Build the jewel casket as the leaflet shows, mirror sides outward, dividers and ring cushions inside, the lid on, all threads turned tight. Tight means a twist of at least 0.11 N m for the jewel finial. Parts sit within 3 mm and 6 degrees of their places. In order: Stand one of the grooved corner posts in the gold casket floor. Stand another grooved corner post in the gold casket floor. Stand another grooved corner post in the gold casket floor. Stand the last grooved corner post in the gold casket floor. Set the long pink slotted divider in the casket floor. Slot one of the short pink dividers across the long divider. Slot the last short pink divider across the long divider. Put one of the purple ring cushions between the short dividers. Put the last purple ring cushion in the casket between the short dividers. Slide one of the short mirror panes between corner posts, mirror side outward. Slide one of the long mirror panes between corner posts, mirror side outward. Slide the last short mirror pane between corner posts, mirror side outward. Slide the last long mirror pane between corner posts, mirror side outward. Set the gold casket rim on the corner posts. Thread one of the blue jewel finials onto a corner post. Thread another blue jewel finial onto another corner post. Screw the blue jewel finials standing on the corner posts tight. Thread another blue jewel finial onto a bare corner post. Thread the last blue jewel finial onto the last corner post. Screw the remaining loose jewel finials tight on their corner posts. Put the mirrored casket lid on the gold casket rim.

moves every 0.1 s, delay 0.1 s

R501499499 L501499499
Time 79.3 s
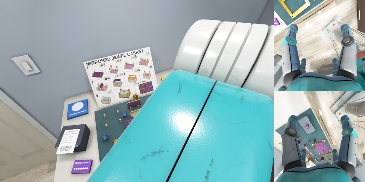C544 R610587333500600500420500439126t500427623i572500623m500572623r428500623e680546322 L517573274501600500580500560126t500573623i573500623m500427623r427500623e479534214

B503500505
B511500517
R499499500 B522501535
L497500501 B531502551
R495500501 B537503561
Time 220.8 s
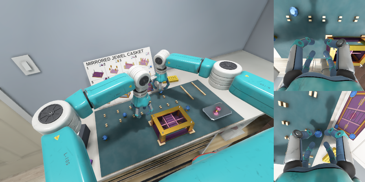C544 R524639400500600500517500598040t500473623i527500623m500526623r473500623e578584352 L489627346501600499543501590039t500527623i526500623m500474623r474500623e436574297

L449513521
L454521519501499501500
L467524513
L482524507
L494515502
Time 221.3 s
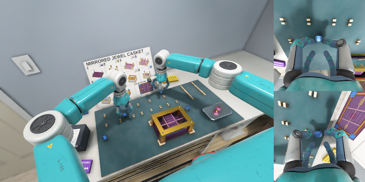C544 R524639400500600500517500598040t500473623i527500623m500526623r473500623e578584352 L468638356500600500542500591040t500527623i526500623m500474623r474500623e431580294

L500505500
hold
hold
L500493492500497500500
L499489484500493500500
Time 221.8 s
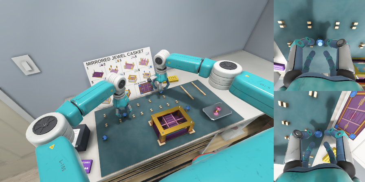C544 R524639400500600500517500598040t500473623i527500623m500526623r473500623e578584352 L468639355500600500541500591040t500527623i526500623m500474623r474500623e430581293

L498491472501487500500
L498497464500483500500
L498504469500486500500
L499507480500491500500
L500505490
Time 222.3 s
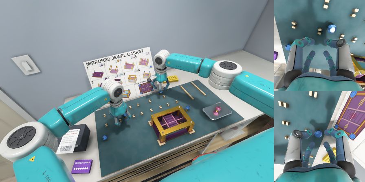C544 R524639400500600500517500598040t500473623i527500623m500526623r473500623e578584352 L467639341500600500519500598040t500527623i526500623m500474623r474500623e422579284

L500501497500498500500
hold
hold
L501493506
L502489515
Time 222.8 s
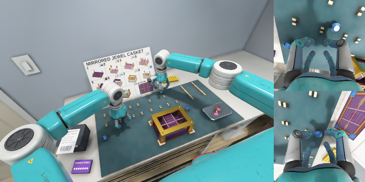C544 R524639400500600500517500598040t500473623i527500623m500526623r473500623e578584352 L467638342500600500517500599040t500527623i526500623m500474623r474500623e422579284

L504491527
L506497535
L505503530
L503507519
L501506508
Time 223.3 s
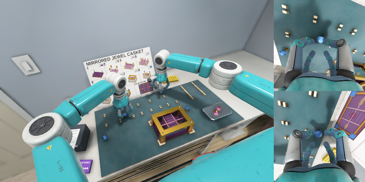C544 R524639400500600500517500598040t500473623i527500623m500526623r473500623e578584352 L469639356500600500517500599040t500527623i526500623m500474623r474500623e431581294

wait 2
L500498499500500500500
hold
L500497498
L502493493500497500500
L503490486500493500500
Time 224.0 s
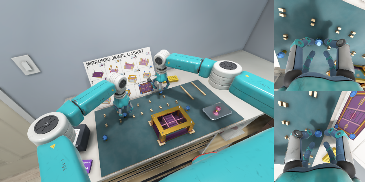C544 R524639400500600500517500598040t500473623i527500623m500526623r473500623e578584352 L469640356500600500517500599040t500527623i526500623m500474623r474500623e431581294

L506492475500487500500
L507497468500483500500
L506504473500486500500
L504507483500491499500
L502505491
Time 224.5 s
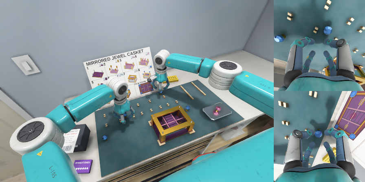C544 R524639400500600500517500598040t500473623i527500623m500526623r473500623e578584352 L471639344500600500494500600040t500527623i526500623m500474623r474500623e425580288

L501501497500498500500
hold
hold
L499493505500497500500
L497489512500493500500
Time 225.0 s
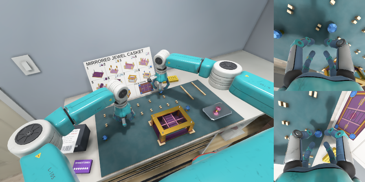C544 R524639400500600500517500598040t500473623i527500623m500526623r473500623e578584352 L472640343500600500491500600040t500527623i526500623m500474623r474500623e425580288

L495491523500487500500
L493497530500484500500
L494503526501486500500
L496507516501491500500
L498505507
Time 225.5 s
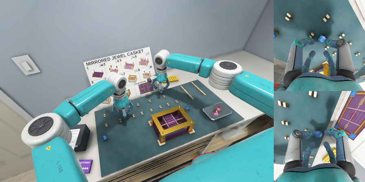C544 R524639400500600500517500598040t500473623i527500623m500526623r473500623e578584352 L469639355500600500468500595040t500527623i526500623m500474623r474500623e431581294

L500502501500499501500
hold
L500498499
R501499499 L500499499
R502505499 L500505499500499499500
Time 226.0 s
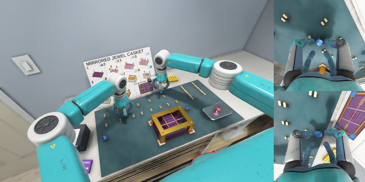C544 R524639400500600500517500598040t500473623i527500623m500526623r473500623e579584352 L469640356500600500466500594040t500527623i526500623m500474623r474500623e431581294

R504512498t500504500i496500500m500496500r503500500 L500512499t500496500i497500500m500505500r505500500
R503515498i495500500m500495500r504500500 L500515499t500495500i496500500m500506500
R501513499t500504500m500495500r504500500 L500513499t500495500i496500500r505500500
R500508499t500504500i495500500m500495500r504500500 L500507499t500495500i496500500m500506500r506500500
Rt500504500i495500500m500495500r504500500 Lt500495500i496500500m500506500r506500500
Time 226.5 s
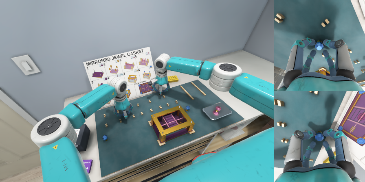C544 R525646400500600500517500598031t500477623i522500623m500522623r477500623e580588353 L469647356501600500465501594030t500522623i523500623m500479623r478500623e431585294

Rt500504500i495500500m500495500r504500500 L501499500t500495500i496500500m500506500r506500500
R501498499t500504500i495500500m500494500r504500500 Lt500495500i496500500m500506499r506500499
Rt500504500i495500500m500494500r504500500 Lt500500499i495500500m500501499r501500499
Rt500499500i499500500m500499499r504500500 Lt500500499i495500500
Rt500501499i497500498m500496498r501500499 Lt500494498i495500498m500509497r508500497
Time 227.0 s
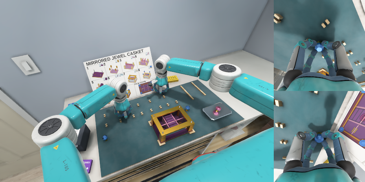C544 R525646400500600500517500598022t500482623i517500624m500517624r481500623e580588353 L469647356501600500465500594023t500518623i518500624m500482624r482500624e432585294

Rt500507497i489500495m500488494r509500496 Lt500488495i488500493m500517492r516500492
Rt500514494i481500490m500480490r517500491 Lt500487494i485500491m500520490r519500490
Rt500512494i483500491m500482491r516500492 Lr518500491
R500497499i484500492 L501497499i486500493
R500488499500499500500 L501489499
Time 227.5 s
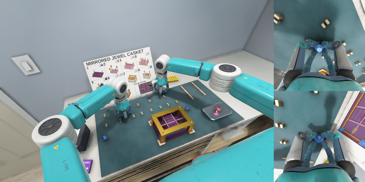C544 R525646400500600500517500598020t500483623i516500623m500515623r483500623e580588353 L469647356501600500465501594020t500517623i517500622m500484624r484500623e432585294

R501477498500496500500t500511495 L502478498500498500500
R504464492500486500500 L507466494500493500500
R508456484500476500500 L515458488500487500500e499475498
R512458473500468500500 L525461482500482500500
R516467463499463500500t500512494r516500492 L532469477500480500500
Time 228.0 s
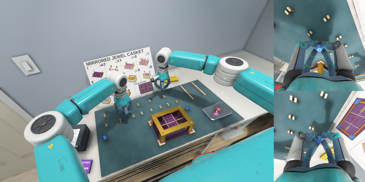C544 R527630395500600500492500600020t500482623i516500623m500515623r483500623e590578357 L473632353501600500453500588020t500517623i517500622m500484624r484500623e431575294

R519475456499458500500t500514493i482500490m500480489r518500490 L537477472499477500500
R522481449499453500500t500515492i479499488m500478487r520499488 L544481468499473500500
R525488444500452500500t500516492r521499488 L549486464500470500500t500487494i485500492m499519490r518500491
R526493442499455500500 L551490463500470500500t500486493i482500491m499522488r520500489
R523500450499464499500m500478487r521499488 L550494464500472499500t500484492i480500489m499524486r522500487
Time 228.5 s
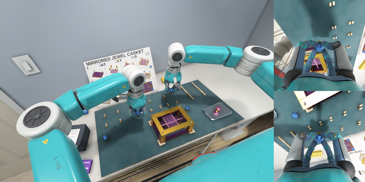C544 R537620369500600501422499562019t500483623i515500623m500515623r483500622e610574360 L495622336500600500418500557020t500516623i517500622m500484624r484500623e436568296

R516506464499476499500 L549497464500474499500i479500488m499525485r523500486
R509508478499487500500 L542501469499480499500t500484491m499524485
R504504490499495500500t500513493i482499490m500481490r518499491 L531507477499487500500m499524485
Rt500511494i485499492m500484492r515499493 L518508486500492500500t500486493i483500491m499521488r520500489
Ri485499493r515499493 L507504494t500489495i486500493m499518491r517500492
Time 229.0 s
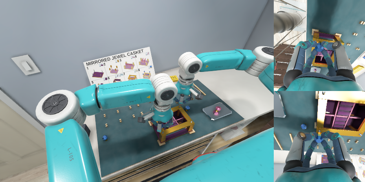C544 R543623356500600500406500534019t500483623i515500623m500515623r483500622e615576360 L516623319500600499403500524019t500516623i517500622m500484623r484500623e446566302

Ri485499493r515499493 Lm499518491
R500499499i485499493r515499493 Lm499518491
Ri485499492r515499493 Lt500488494m499518491
R500500499 L500499500m499518491
R499502500i485499492r515499493 L501502500499500499500m499518491
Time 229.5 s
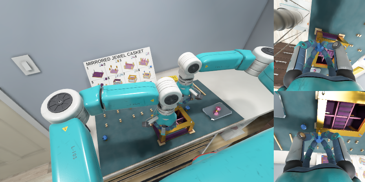C544 R543623356500600500406501535020t500482623i516500623m500515623r483500623e614576360 L517624319501600499403501522020t500517623i517500622m500484624r484500623e446567302

R499503500i485499492r515499492 L501504500m499518491
R500504500i485499492r515499492 L501504500500500500500m499518491
R500504500i485499492r515499492 L501504500m499518491
R500504500i485499492r515499492 L500504499m498518491
R500504500i485498492r515499492 L500504499m498518490
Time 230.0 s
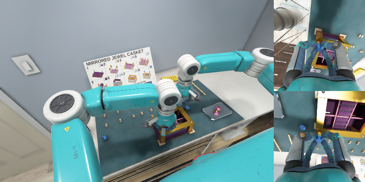C544 R543626356500600500406500535019t500483622i515500623m500515623r483500622e614578360 L517626319501600499403501522020t500516623i517500622m500484624r484500623e446568303

R501498499t500512494i484498492m499483491r516498492 L500498499t500487493i484500491m498520489r520500489
R501497499i484498492r516498492 Lm498520489
Ri484498492m499483491r516498492 Li483500491m498520489
Ri484498491m499483491r516498492 Lm498520489
Ri484498491m499483491r516498492 Lm498520489
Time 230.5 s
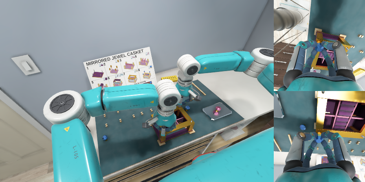C544 R543625356500600500406501535019t500483622i515500623m500515623r483500622e614578360 L517626319501600499403501522019t500516623i517500622m500484624r484500623e446568303

Ri484498491m499483491r516498492 Lm498520489
Ri484498492m499483491r516498492 Lt500488495i486500493m498518491r517500491
R500500499i484498492m499483491r516498492 Lm498518491
R500502499i484498492m499483491r516498492 Lm498518491
R500504500i484498492m499483491r516498492 Lm498518491
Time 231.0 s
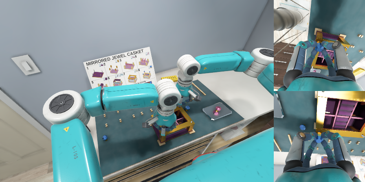C544 R543626356500600500406500535019t500483622i515500623m500515623r483500622e614578360 L517626319501600499403501522020t500517623i517500622m500484624r484500623e446568303

R500499499t500514493i482498490m499481489r518498490 Lt500488494m498518491
R501498499t500515493i480498489m499479488r520498489 Lm498518491
Ri480498489m499479488r520498489 Lm498518491
Ri480498489m499479488r520498489 Lm498518491
Rt500515492i480498489m499479488r520498489 Lm498518491
